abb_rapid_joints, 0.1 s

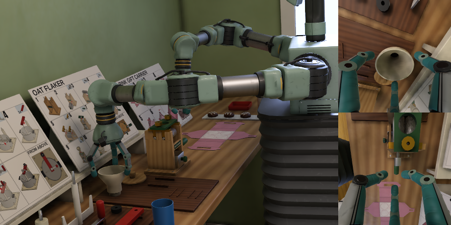R joints 104 31 -97 101 -102 90 -100, 498 -72 181, 3 22 -97, 80 -59 -11, 35, tips 0 -26 147, 22 13 147, -22 13 146. L joints 94 31 -100 53 -114 103 31, 644 301 96, 0 0 -100, 76 65 0, 99, tips 0 57 147, 50 -29 147, -49 -28 147. Torso joints 376. Base. Camera 17 1798 670, 27 -93 -25, -96 -25 -9
T_ROB_R: MoveAbsJ [104.3,30.6,-96.9,101.4,-101.9,89.5,-99.5], vmax, fine, tool0;
T_ROB_R: g_MoveTo 35.4;
T_ROB_R: Set_thumb [0.0,-25.9,146.9];
T_ROB_R: Set_index [22.3,13.0,146.5];
T_ROB_R: Set_middle [-21.7,13.0,146.3];
T_ROB_L: MoveAbsJ [93.6,30.6,-100.1,53.2,-114.5,102.5,30.6], vmax, fine, tool0;
T_ROB_L: g_MoveTo 98.5;
T_ROB_L: Set_thumb [0.0,57.1,147.2];
T_ROB_L: Set_index [50.1,-28.8,147.0];
T_ROB_L: Set_middle [-49.4,-28.3,146.8];
Set_torso [375.5];
Set_base [0.0,0.0,0.0];

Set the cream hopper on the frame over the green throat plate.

T_ROB_R: MoveAbsJ [110.3,36.7,-99.3,106.7,-101.0,95.9,-103.5], vmax, fine, tool0;
T_ROB_R: g_MoveTo 35.6;
T_ROB_R: Set_index [21.9,13.6,146.8];
T_ROB_R: Set_middle [-21.5,13.0,146.4];
T_ROB_L: MoveAbsJ [93.1,30.6,-99.9,53.1,-114.5,102.0,30.9], vmax, fine, tool0;
T_ROB_L: g_MoveTo 93.4;
T_ROB_L: Set_thumb [0.0,55.1,147.2];
T_ROB_L: Set_index [47.1,-26.8,147.0];
T_ROB_L: Set_middle [-45.4,-26.2,146.8];
Set_base [0.0,0.1,0.0];
